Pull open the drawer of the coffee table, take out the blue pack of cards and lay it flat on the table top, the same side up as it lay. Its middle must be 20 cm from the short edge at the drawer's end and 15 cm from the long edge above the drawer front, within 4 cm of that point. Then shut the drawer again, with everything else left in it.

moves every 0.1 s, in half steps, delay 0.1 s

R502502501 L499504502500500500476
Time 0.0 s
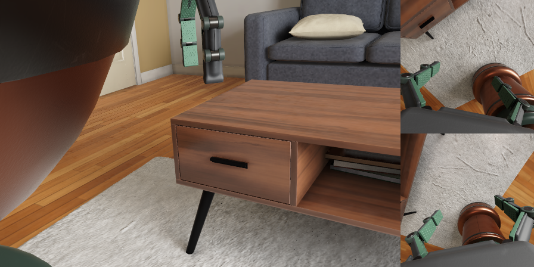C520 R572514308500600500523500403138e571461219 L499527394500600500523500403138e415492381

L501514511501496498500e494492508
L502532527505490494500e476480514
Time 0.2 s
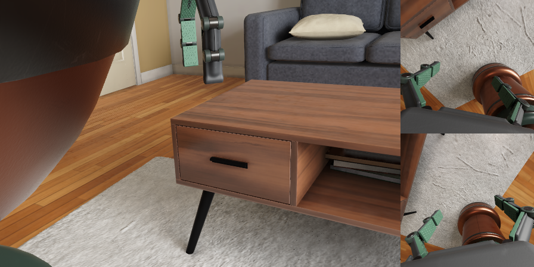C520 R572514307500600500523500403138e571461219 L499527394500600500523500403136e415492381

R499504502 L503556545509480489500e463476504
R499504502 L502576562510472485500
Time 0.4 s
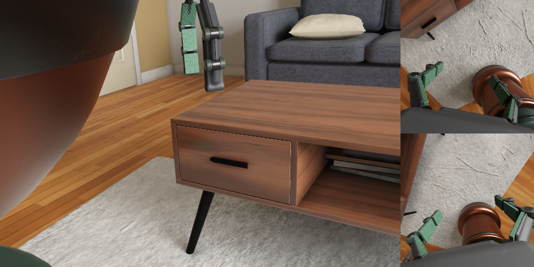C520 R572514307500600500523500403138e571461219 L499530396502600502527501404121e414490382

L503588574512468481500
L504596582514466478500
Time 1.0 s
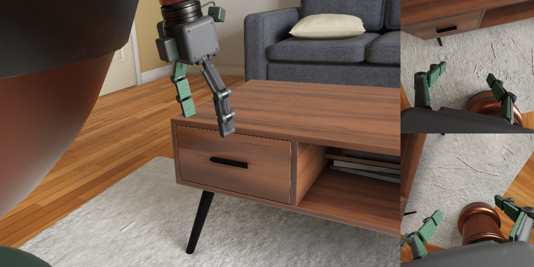C520 R572514307500600500523500403138e571461219 L500554417516597517556505417114e408492372

L504598582517464478500
L503598581517464478500
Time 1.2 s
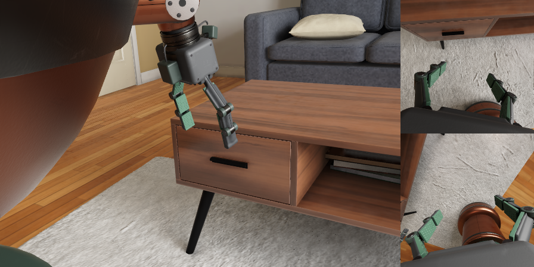C520 R572514307500600500523500403138e571461219 L500563425519595523565505424114e409494368

L503596581517466478500
L501592580516466480500
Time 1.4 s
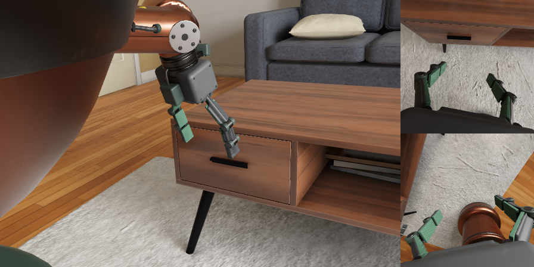C520 R572514307500600500523500403138e571461219 L500572432523593530574504432114e412497363

L503580568514470483500
L503564551511476486500
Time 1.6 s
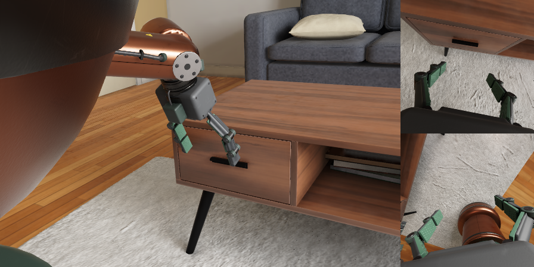C520 R572514307500600500523500403138e571461219 L500580439525590536581502441114e417500361

L502540532507486491500
L502522514
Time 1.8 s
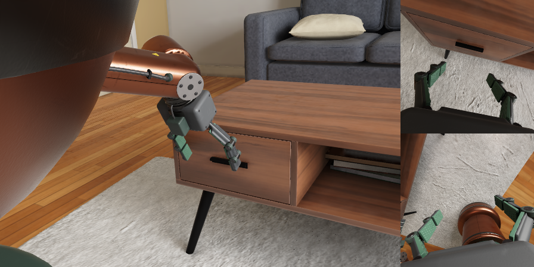C520 R572514307500600500523500403138e571461219 L500585444526588541584500446114e422502359

L501508506
hold
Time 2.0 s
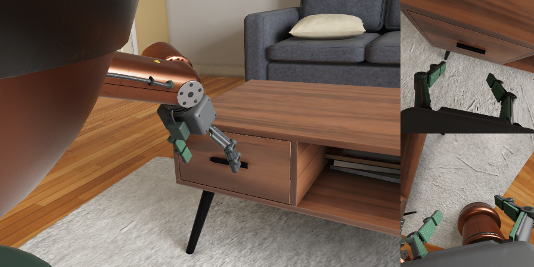C520 R572514307500600500523500403138e571461219 L500586445526587542585500447114e423503358

hold
hold
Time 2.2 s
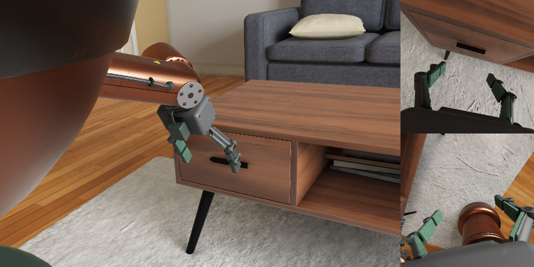C520 R572514307500600500523500403138e571461219 L500586445526587542585500448114e423503358

hold
L500506503
L502508504
hold
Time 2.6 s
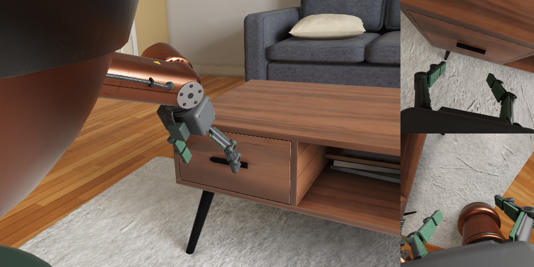C520 R572514307500600500523500403138e571461219 L500586445526587542585500448114e423503358

hold
hold
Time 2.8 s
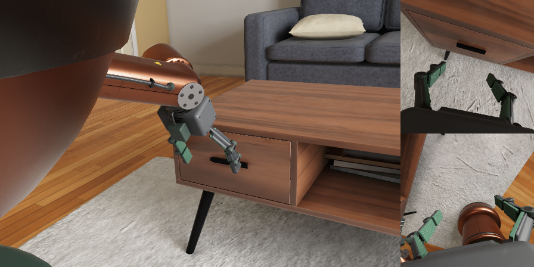C520 R572514307500600500523500403138e571461219 L501586445526587542585500448114e424503358

L507512513
L518522529
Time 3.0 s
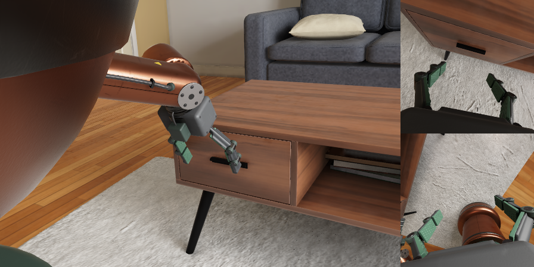C520 R572514307500600500523500403138e571461219 L501587445526587542585500448114e424503358

L529530548502498501500
L535534556
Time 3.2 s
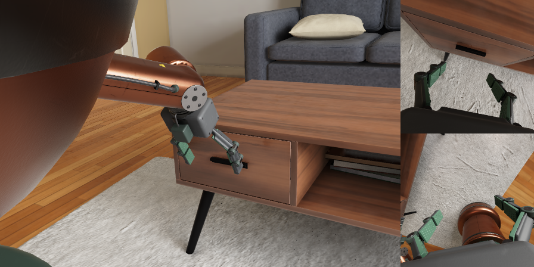C520 R572514307500600500523500403138e571461219 L502589448526587542585500448114e426504360

L532532553
L528528545
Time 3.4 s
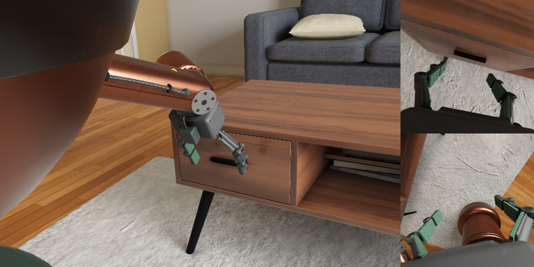C520 R572514307500600500523500403138e571461219 L506591453526587543586500448114e431504364

L522522537
L518516529
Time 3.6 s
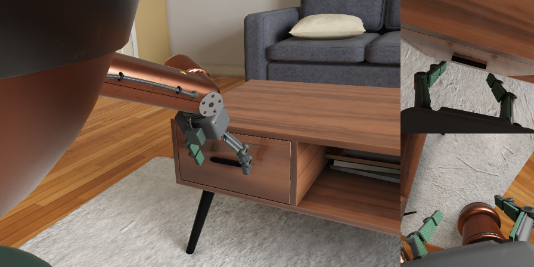C520 R572514308500600500523500403138e571461219 L508594457526587543586501448114e435505367

L511510519
hold
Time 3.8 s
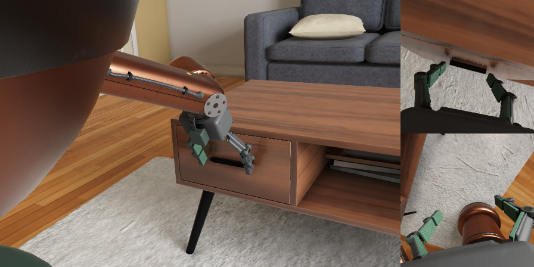C520 R572514307500600500523500403138e571461219 L509595460525587543586501448114e439504370

hold
L500504500500500500470
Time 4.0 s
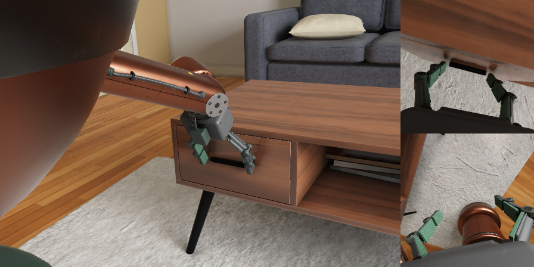C520 R572514307500600500523500403138e571461219 L510595460526587543586501448114e439504371

hold
hold
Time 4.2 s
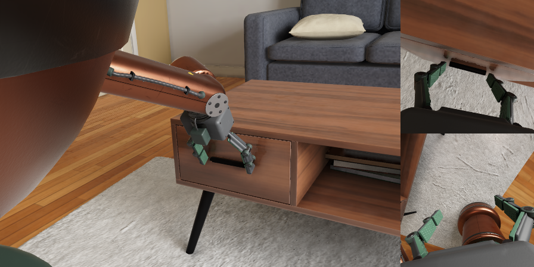C520 R572514307500600500523500403138e571461219 L510595460526587543586501448113e439504371

hold
hold
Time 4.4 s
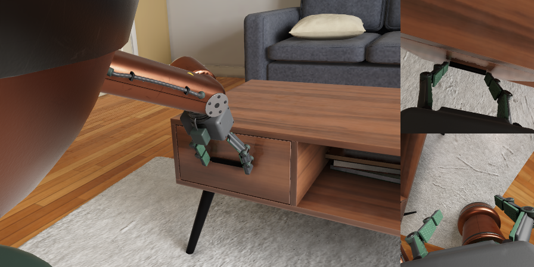C520 R572514307500600500523500403138e571461219 L510595460526587543586501448099e439504371

hold
hold
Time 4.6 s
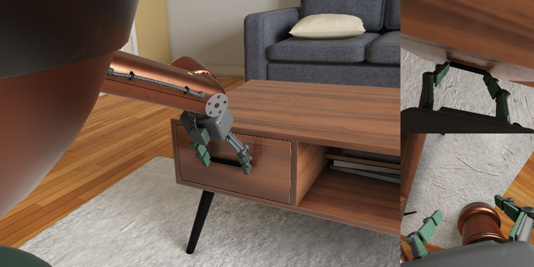C520 R572514307500600500523500403138e571461219 L510595460525587543586501448097e439504371

hold
hold
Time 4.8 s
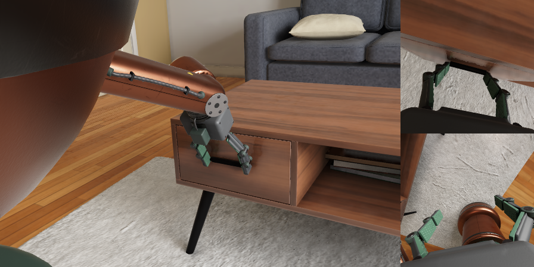C520 R572514307500600500523500403138e571461219 L510595460525586543586501448097e439504371

hold
L491506485
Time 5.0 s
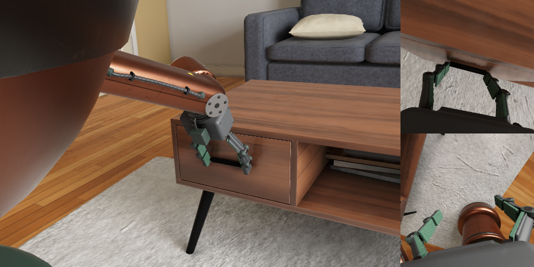C520 R572514307500600500523500403138e571461219 L510595460525586543586501448097e439504371

L480506467
L464506442
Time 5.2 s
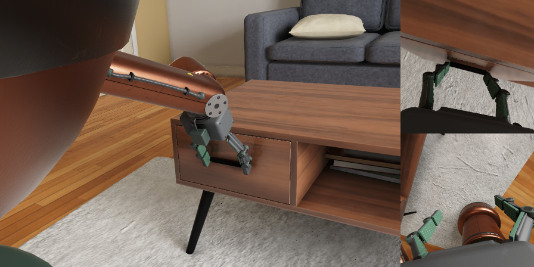C520 R572514308500600500523500403138e571461219 L509595460525586544586501448097e439505370

L454506423
L447506412
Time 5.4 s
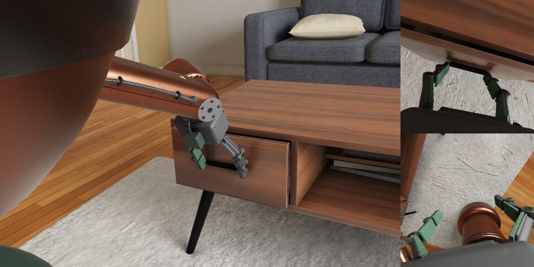C520 R572514307500600500523500403138e571461219 L506595454526586544586501448097e436505366

L442506406
L440506402
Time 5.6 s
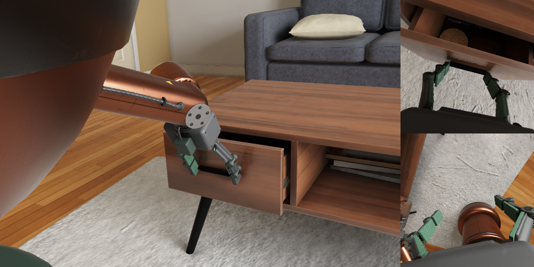C520 R572514307500600500523500403138e571461219 L501595446526586544586501448097e430505359

L440506402
L441506400
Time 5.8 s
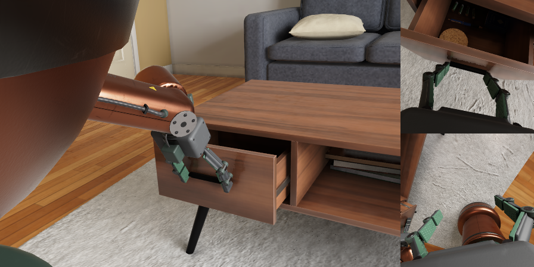C520 R572514307500600500523500403138e571461219 L495595437526586544586501448097e425505351

L440506402
L445506408
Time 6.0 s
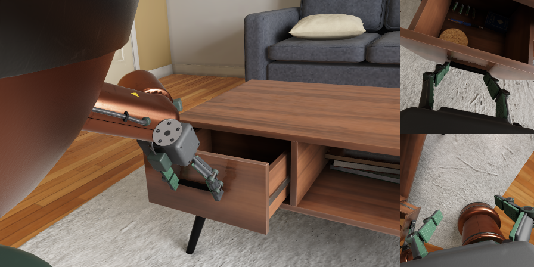C520 R572514307500600500523500403138e571461219 L490595429526586544586501448097e420503343

L453506420
L463506438
